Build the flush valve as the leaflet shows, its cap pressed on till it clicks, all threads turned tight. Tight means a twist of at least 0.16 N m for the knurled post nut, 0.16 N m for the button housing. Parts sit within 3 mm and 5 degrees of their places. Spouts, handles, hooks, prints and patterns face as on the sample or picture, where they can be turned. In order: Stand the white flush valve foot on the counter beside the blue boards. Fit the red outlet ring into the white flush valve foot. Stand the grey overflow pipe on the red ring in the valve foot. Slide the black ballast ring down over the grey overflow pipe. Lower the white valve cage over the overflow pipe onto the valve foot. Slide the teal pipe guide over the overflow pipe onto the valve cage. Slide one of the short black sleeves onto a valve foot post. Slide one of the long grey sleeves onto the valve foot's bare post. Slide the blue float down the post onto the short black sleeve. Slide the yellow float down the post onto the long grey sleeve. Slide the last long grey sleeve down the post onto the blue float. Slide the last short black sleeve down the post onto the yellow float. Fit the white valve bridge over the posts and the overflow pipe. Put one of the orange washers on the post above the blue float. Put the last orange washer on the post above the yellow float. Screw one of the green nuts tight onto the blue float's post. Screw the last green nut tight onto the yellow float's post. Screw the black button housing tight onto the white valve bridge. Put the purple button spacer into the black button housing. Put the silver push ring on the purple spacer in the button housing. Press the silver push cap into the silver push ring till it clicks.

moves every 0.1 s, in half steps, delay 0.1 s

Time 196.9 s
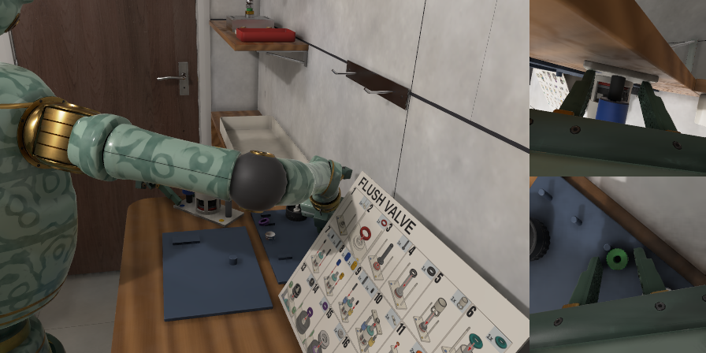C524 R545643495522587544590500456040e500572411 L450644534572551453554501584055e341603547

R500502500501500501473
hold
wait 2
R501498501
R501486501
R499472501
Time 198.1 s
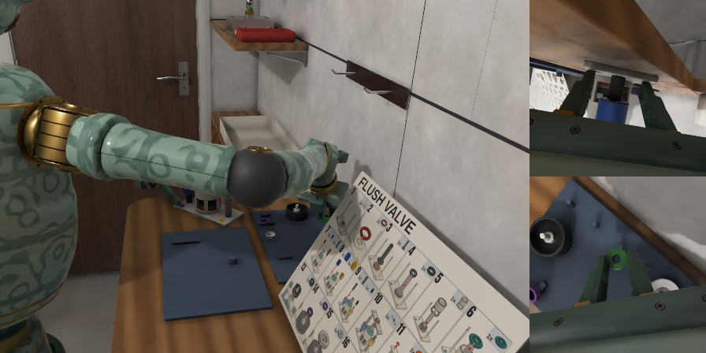C524 R540632497520587545591500459024e500569408 L451644534572551453554501584055e341603547

R416448531500484500500
R413446530500484500500
R412446529499484501500
R413448530499484501500
R413450530499482501500e507492519
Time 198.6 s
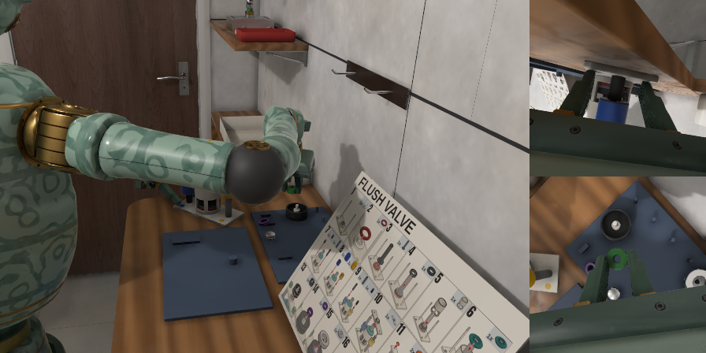C524 R515615504514587547596500473024e500567407 L450644534572551453554501584055e341603547

R412454529500482503500e506490524
R412456529501484501500e508490531
R413464530500484500500e509494538
R416470531499484501500e509500541
R429484524499488501500
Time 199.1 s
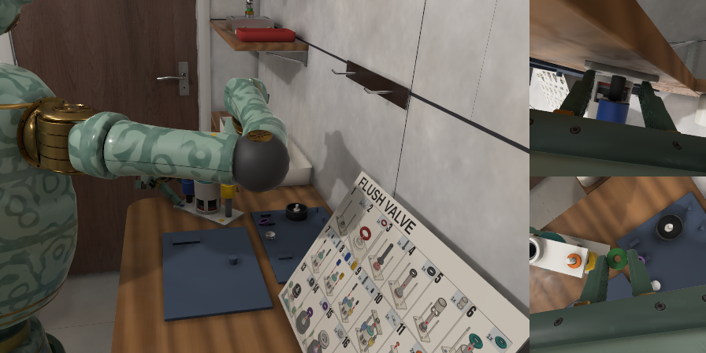C524 R494604511507587549599500487024e501565414 L450644534572551453554501584055e341603548

R447496517500490500500
R467502512
R481506507501496501500
R493506504
hold
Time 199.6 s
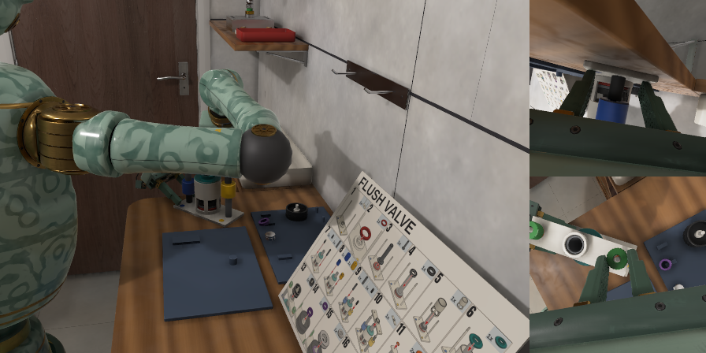C524 R480603516502587549600500495024e502565421 L450644534572551453554501584055e341603547

hold
hold
R500504500
R500508500
R500512500
R503512500
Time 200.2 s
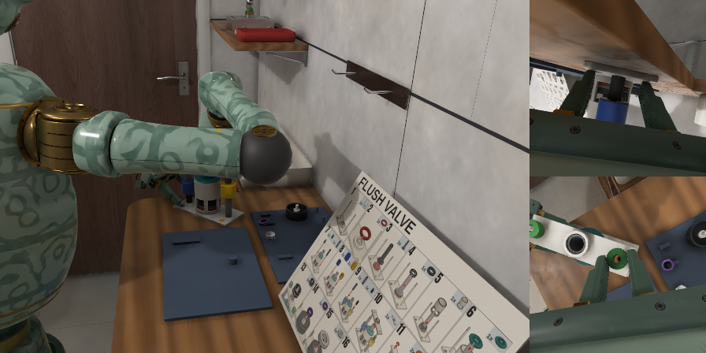C524 R480604516502587549600500495024e502566421 L450644534572551453554501584055e341603547

R503510500
R501510501
R500510503
R501510501
R500510500
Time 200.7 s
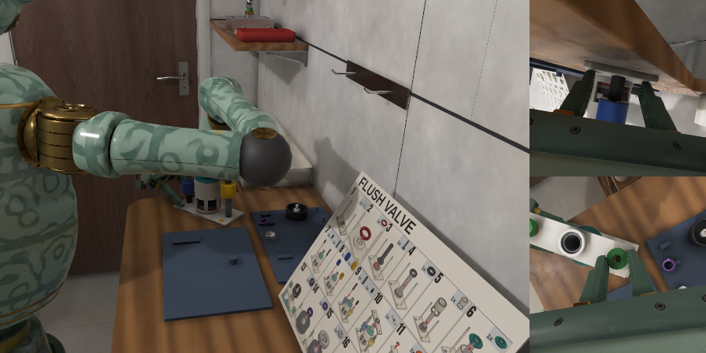C524 R480606515502587549600500495024e502566421 L450644534572551453554501584055e341603547

R501510501
hold
hold
R500502503497500500510
R500502503499500501509
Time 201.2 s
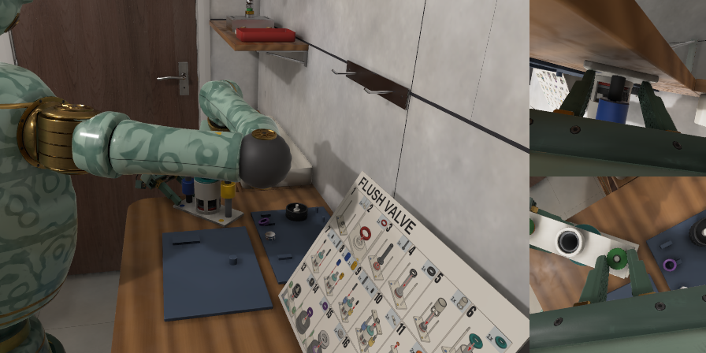C524 R480608515502587549600500495028e502567421 L450644534572551453554501584055e341603547

R501502501500500500500
hold
R501502501497500500500
R501502501487500501500
R500504503476500501500
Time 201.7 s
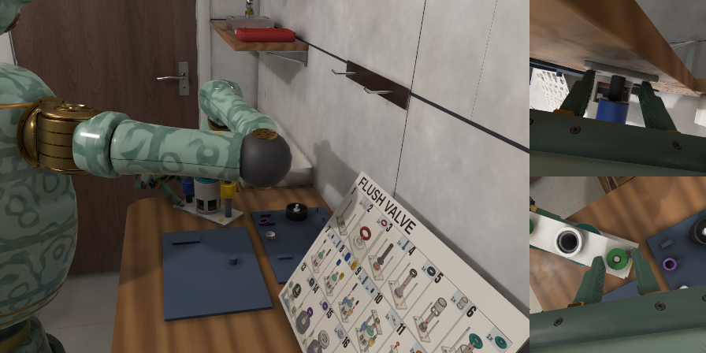C524 R480608515502589545600501495033e503567423 L450644534572551453554501584055e341603547

R500504503467500501500
R501504501465500501500
R501502501463500502500
R501502501463500502500
R501502501465500501500
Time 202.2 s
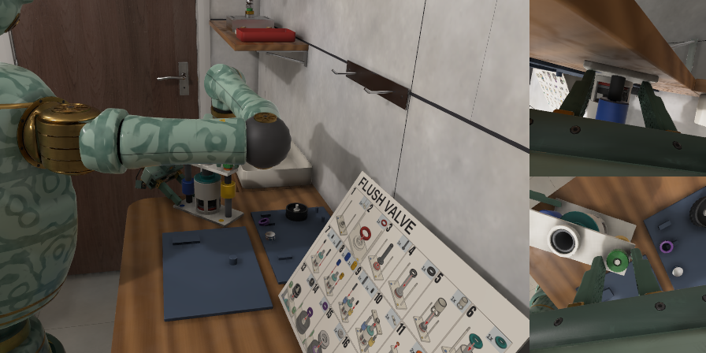C524 R480609515500599515600501495033e502564440 L451644534572551453554501584055e341603547

R501500501470500501500
R501500501483500500500
hold
hold
R501500501500500500480
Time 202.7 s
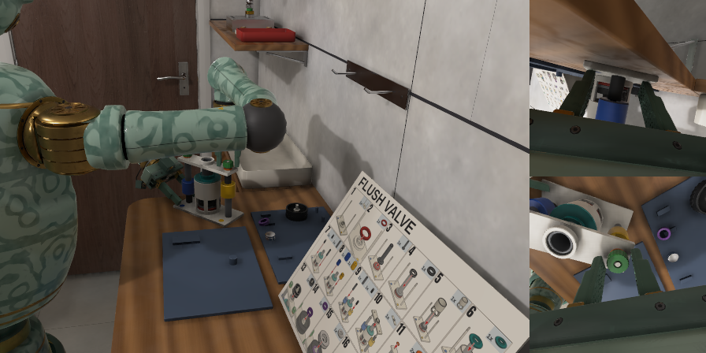C524 R480609515500600501600500495033e501561447 L450644534572551453554501584055e341603547

hold
hold
hold
R500502503500504500500
R500502503500524500500
R500502503501548501500
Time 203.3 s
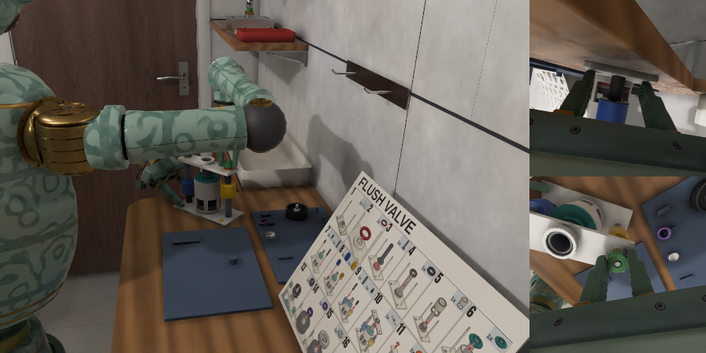C524 R480609515500600500599500487024e501561447 L450644534572551453554501584055e341603547

R501504501500572500500
R501504501500590500500e499478499
R500504503500600500500
R500504503500602500500
R501504501500600500500 L499522501
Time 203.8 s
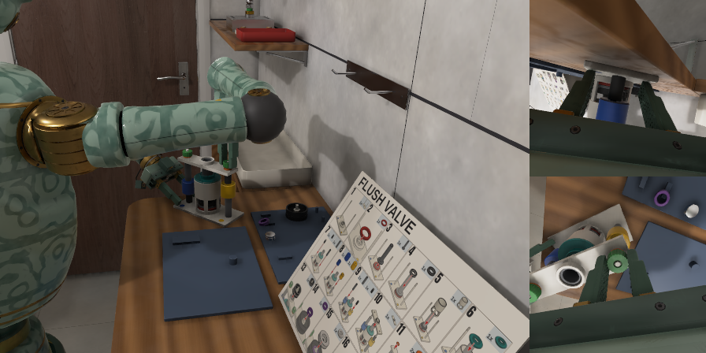C524 R480609516500600501565500424024e501557446 L450644534572551453554501584055e341602547

R501504501500600500500
R501504501500602500500
R501504501501602501500
R501502501501600501500
R501502501500600500500e497476500
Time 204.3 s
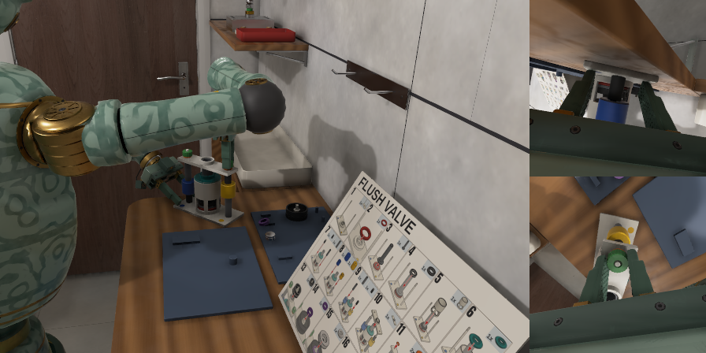C524 R480609516500600501467501406024e500551446 L451644534573551453554501584055e341602547

R501502501500602500500
R501502501500600500500
R501502501500600500500
R501502501500600500500
R501502501500602500500e493474501
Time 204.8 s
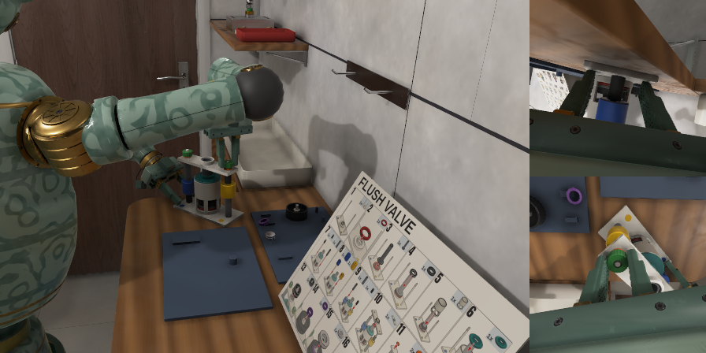C524 R480609516500600501407500463024e499547446 L451644534573551453554501584055e341602547

R501502501500602500500
R501502501500600500500
R500502500500600500500
R500502500500600500500e497490500
R500502500500600500500e500500500
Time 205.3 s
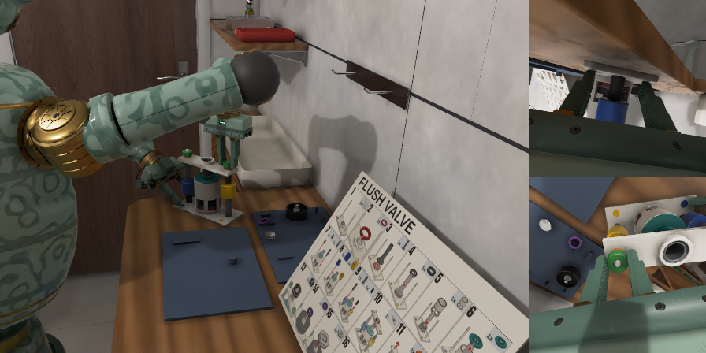C524 R480609516500600501416500555024e497540447 L451644534573551453554501584055e341603547

R501502501500602500500e500500500
R500502503500602500500e500500500
R500502503500600500500
R501502501500596500500e496488501
R501502501500582500500
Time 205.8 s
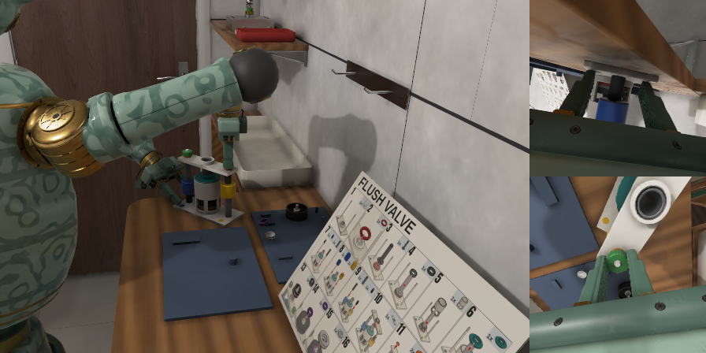C524 R480610516500600500496500600024e497539447 L451644534572551453554501584055e341603547

R501502501500562500500
R501502501500534500500
hold
hold
R500502503500496500510
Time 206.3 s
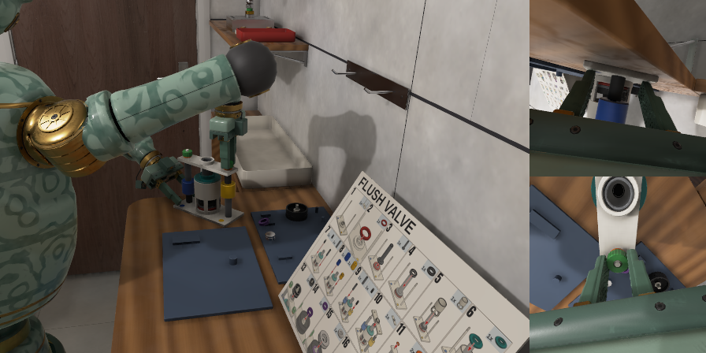C524 R480610516500600500533500594024e496537448 L451644534573551453554501584055e341603547

R500502503500490500509
R501502501500472500500
R501500501500452500500
R501500501500428500500
R501500501500410500500
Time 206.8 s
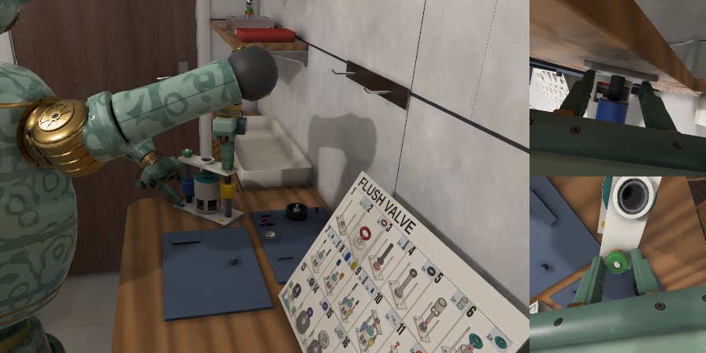C524 R480610516500600501506499600033e496538447 L451644534573551453554501584055e341603547

R501502501500402500500
R501502501499400501500
R501502501499400501500
R501500501500400500500
R501500501500398500500
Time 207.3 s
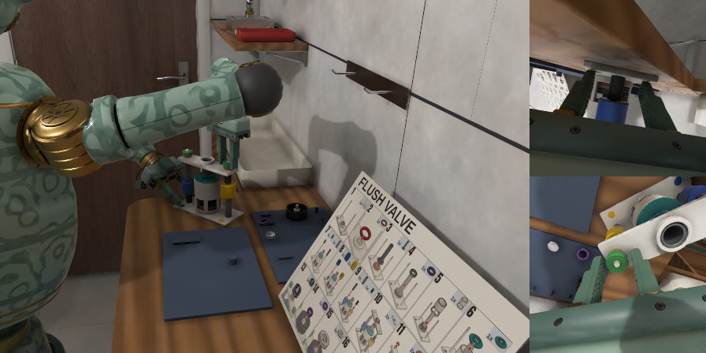C524 R480610516500600501424499565033e498545447 L451644534573551453554501584055e341602547

R500502500500398500500
R501502501500400500500
R501502501500400500500
R501500501500400500500
R500500500500400500500
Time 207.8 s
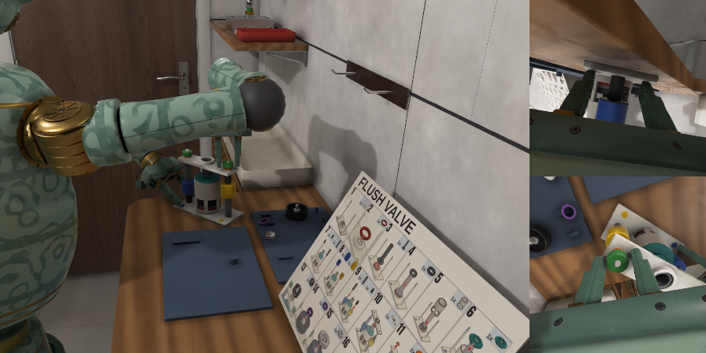C524 R480610516500600501403500475033e500551446 L451644534573551453554501584055e341602547

R501502501500400500500
R501502501499400499500e501512501
R501502501499400499500
R500500503500400500500
R501500501499400501500
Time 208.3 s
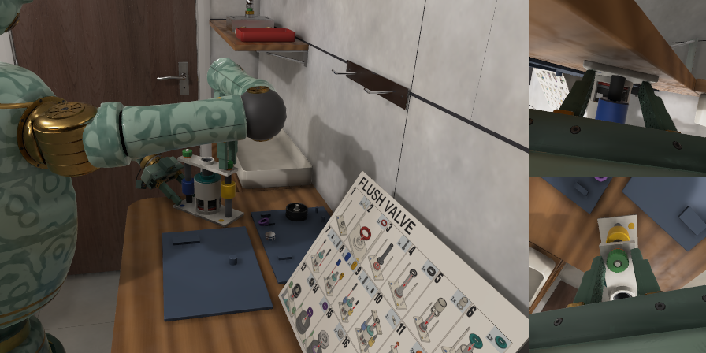C524 R480610516500600501473501404033e501557446 L451644534573550453554501584055e341603547

R503502500500400500500
R501502501500400500500
R500500500500400500500
R500500503500400500500
R501502501500400500500
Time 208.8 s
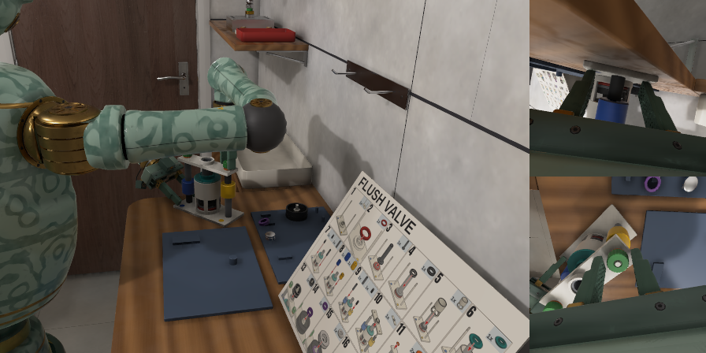C524 R480609516500600501563501422033e501562447 L451644534573551453554501584055e341603547

R501502501500400500500
R501502501500402500500
R501502501500418500500
R501500501500440500480
R501500501500464500500
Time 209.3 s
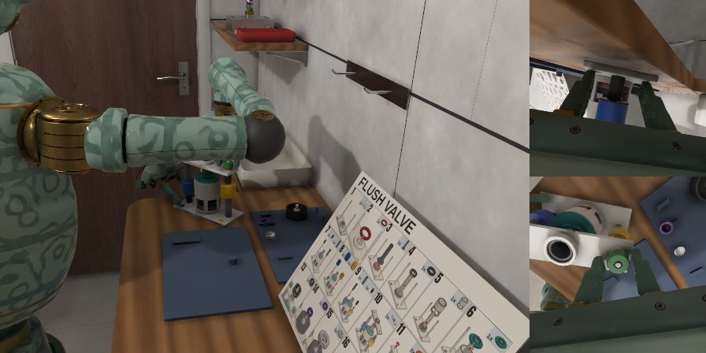C524 R480610516500600501599501486033e501567447 L451644534573550453554501584055e341603547

R500502500500488500500
R500502500500520500500
R501502501500548500500
R501502501500574500500
R501502501500592500500
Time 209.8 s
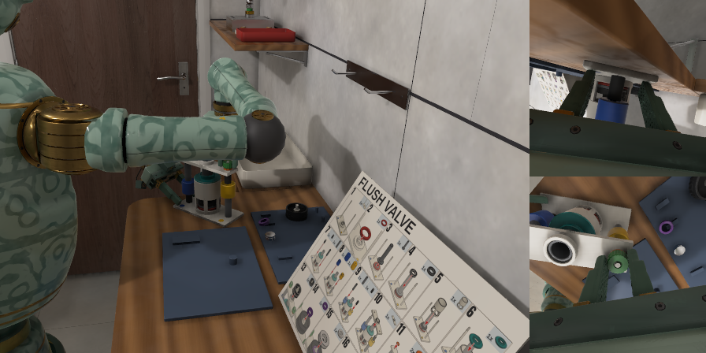C524 R480610516500600501596500473025e501567447 L451644534573551453554501584055e341603547

R500502500500600500500
R500502500500602500500
R500502503499602501500
R500502503499600501500e500476497
R499502501500600500500
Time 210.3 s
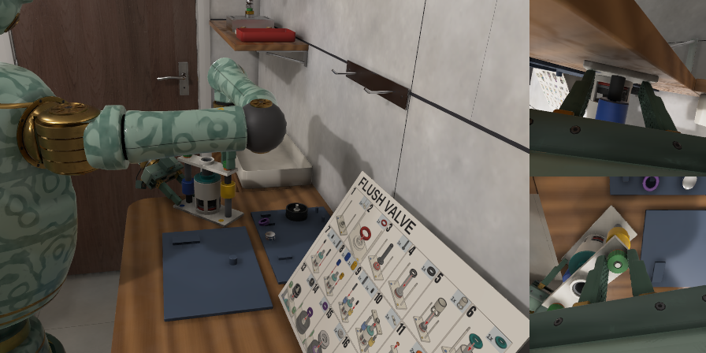C524 R480610516500600501535501406025e501562447 L451644534573551453554501584055e341603547

R499502501500602500500
R500502503500602500500
R500502503500602500500
R500502503500602500500
R500502503500602500500
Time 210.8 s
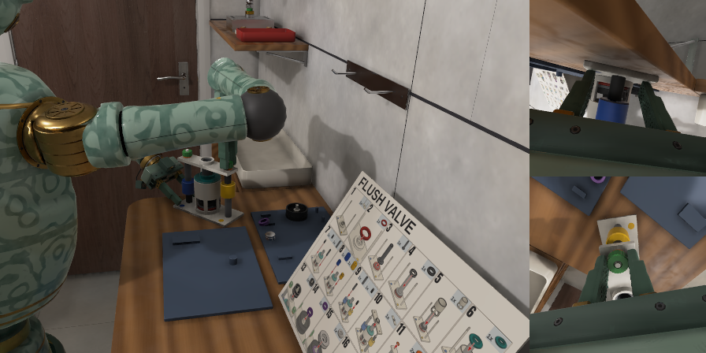C524 R480610515500600500435500424025e500555446 L451644534572551453554501584055e341603547

R500502503500600500500
R500502503500600500500
R500502503500602500500
R500502503500602500500e497476500
R500502503500602500500
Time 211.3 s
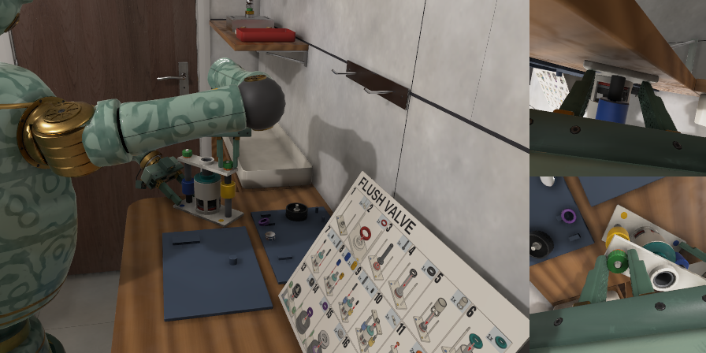C524 R480610515499600500400499509025e500549446 L451644534572551453554501584055e341602547

R500502503500602500500
R500502503500602500500
R500502503500600500500
R501502501500600500500
R501502501500602500500
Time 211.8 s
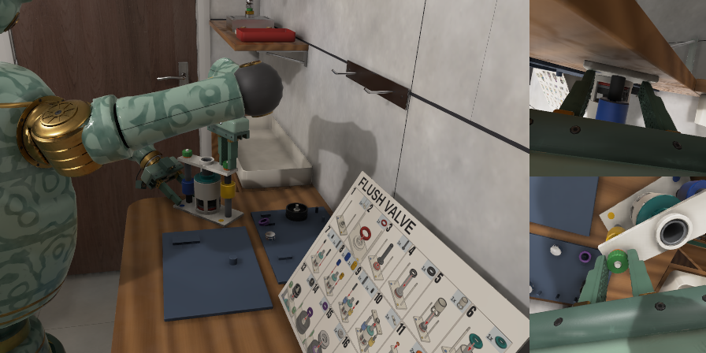C524 R480610516499600500450499587025e498544447 L451644534573551453554501584055e341602547

R501502501500602500500e490470504
R501502501500598500500
R501502501500582500500
R501502501500560500500
R501500501500534500500
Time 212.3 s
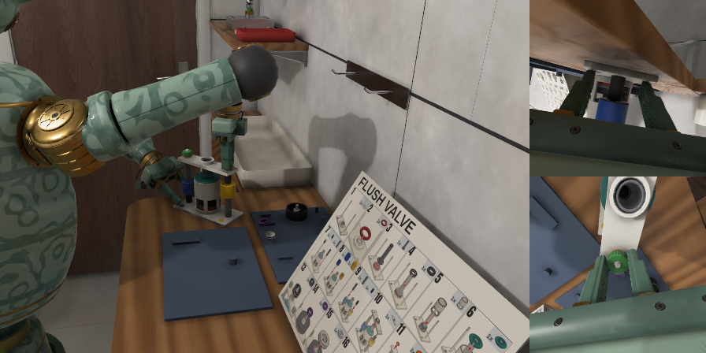C524 R480610516499600501528499596025e496538447 L451644534573551453554501584055e341602547

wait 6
R503500500
hold
hold
R503500500500498500510
R503500500500492500508
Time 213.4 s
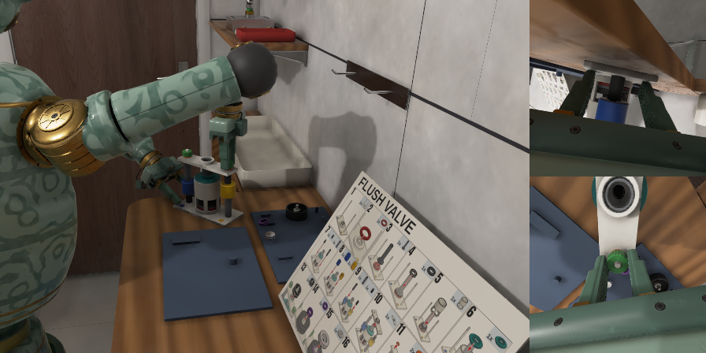C524 R480610516499600501533500594025e496537447 L451644534573550453554501584055e341602547

R501500501500472500500
R501500501499448499500
R501500501500422500500
R501502501500402500500
R501502501500394500500
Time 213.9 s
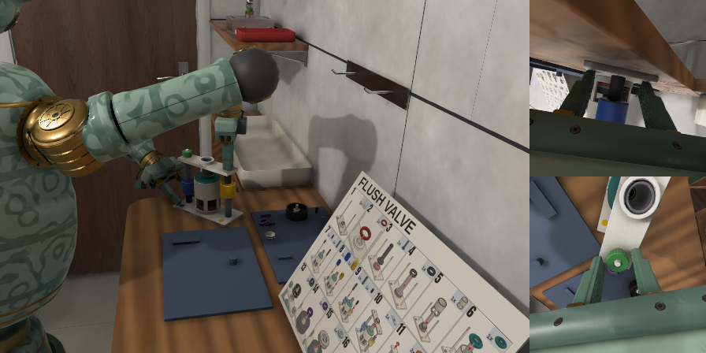C524 R480610516499600501496499600033e497540447 L451644534573550453554501584055e341602547

R501502501500394500500
R501502501500392500500
R501500501500392500500
R501500501500394500500
R501502501499394499500
